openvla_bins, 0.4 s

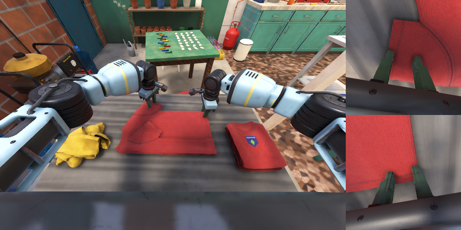R 171 -12 628, 0 61 79, -1 -79 61, 31. L -120 -68 667, -1 61 79, -52 67 -52, 34. Base. Head 0 52. Camera 506, 0 -61 -79

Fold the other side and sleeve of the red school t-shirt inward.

128 131 132 128 128 128 72 128 131 131 128 128 128 78 128 128 128 128 128
